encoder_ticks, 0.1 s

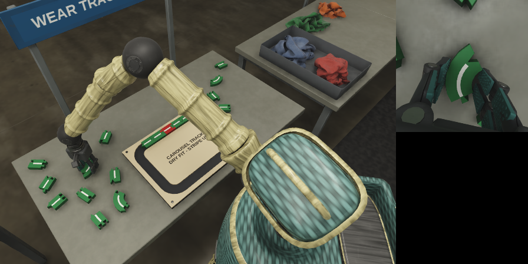R joints 131 17 6 94 -25 -40 -76, 799 -327 25, 0 0 -100, 100 -6 0, 51. Torso joints 636. Base. Camera 221 263 1090, 9 -62 -78, -99 -14 0
3540,2245,2116,3113,1762,1593,1183,51,636,0,0,2048

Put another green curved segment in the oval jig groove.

3552,2244,2114,3115,1767,1584,1190,42,636,0,0,2048
